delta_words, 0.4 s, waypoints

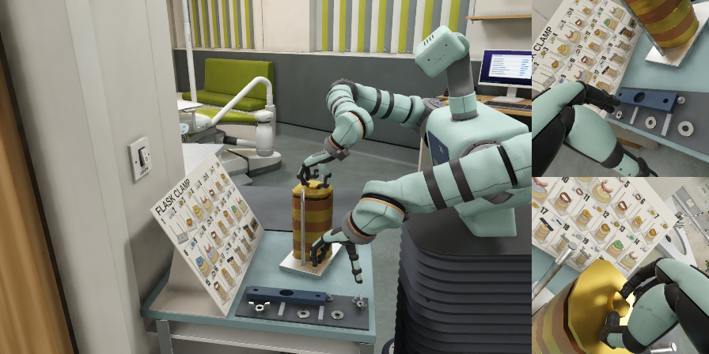R 112 424 1035, -1 100 0, -88 -1 47, 11, tips 15 23 91, 15 55 92, 6 38 53. L 127 477 729, 0 100 0, 71 1 -70, 81, tips 13 10 103, 18 -89 104, 3 -90 105. Base. Camera 1396, -1 35 94, 100 4 0

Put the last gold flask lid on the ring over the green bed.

R down 9 tipaway 0 close 11t501509496i501491496m500500500 L right 0 B500500500
